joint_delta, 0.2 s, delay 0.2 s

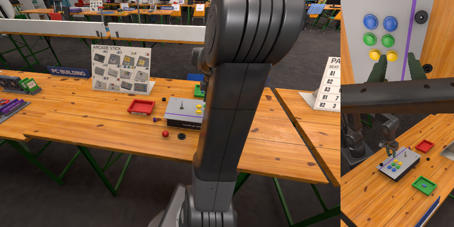R joints -25 21 86 0 72 88, 487 128 137, 0 1 -100, -89 -45 -1, 38. Torso joints 380. Base. Camera -94 38 569, 67 33 -67, 45 -90 0

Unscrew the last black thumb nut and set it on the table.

R568464552496487859500 B500500500
